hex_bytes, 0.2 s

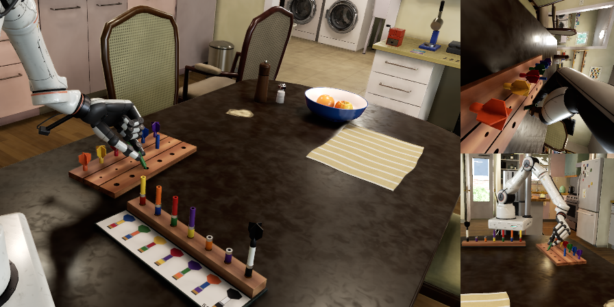R -201 599 1146, 72 67 -19, 24 2 97, 0, tips 21 52 177, 23 80 179, 9 62 94, -14 58 83, -30 58 75. Camera 659, 5 45 89, 99 -11 0

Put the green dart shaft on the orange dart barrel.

7E67FE793800800800FFF80080080080080080080180F7E07F48077F07F980A7E9
